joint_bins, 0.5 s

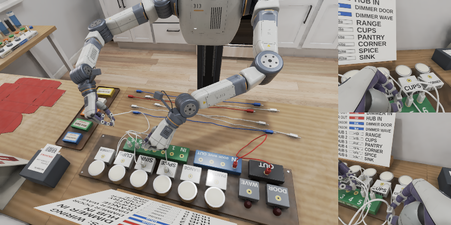R joints 63 65 -67 83 102 -41 19, 636 -330 913, 1 58 -82, 100 -2 0, 2, tips 15 35 124, 17 58 125, 7 45 62, -10 43 56, -22 42 51. L joints 70 6 -82 62 50 -32 81, 691 -162 883, 1 -69 -72, -100 2 -3, 2, tips 15 -35 124, 16 -59 125, 7 -45 62, -10 -43 56, -22 -42 51. Torso joints 653. Base. Camera 1011 91 1485, -61 -25 -75, -25 96 -12

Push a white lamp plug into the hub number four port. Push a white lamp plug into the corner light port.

128 128 128 128 128 128 128 1 128 128 128 128 128 128 128 128 128 128 128 128 128 128 128 125 128 129 121 144 135 118 0 128 128 128 128 128 128 128 128 128 128 128 128 128 128 128 128 128 128 128
